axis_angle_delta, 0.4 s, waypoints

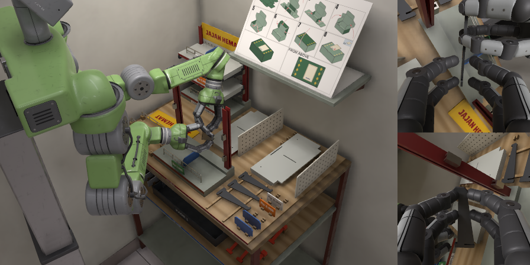R 495 30 1030, 91 -30 -30, -40 -40 -82, 8, tips 18 -12 144, 18 12 144, -18 15 145, -18 -15 145. L 523 96 1027, -39 -25 -89, -90 31 31, 14, tips 19 15 146, 18 -15 146, -18 -14 147, -18 15 146. Base. Camera -83 -1019 2062, 35 68 -64, 86 -50 -6

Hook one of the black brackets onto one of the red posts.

right position: 0.0 0.0 0.0; gripper: 0.0; thumb: 0.0 2.1 -1.2; index: 0.0 -2.9 -1.7; middle: 0.0 -3.4 -2.0; ring: 0.0 3.4 -2.0
left position: -0.8 -0.5 -2.3; rotation: -0.49 -0.52 -0.70 2.6; gripper: 1.4; thumb: 0.0 0.0 0.0; index: 0.0 -0.1 0.0; middle: 0.0 0.0 0.0; ring: 0.0 0.0 0.0
base: 0.0 0.0 0.0
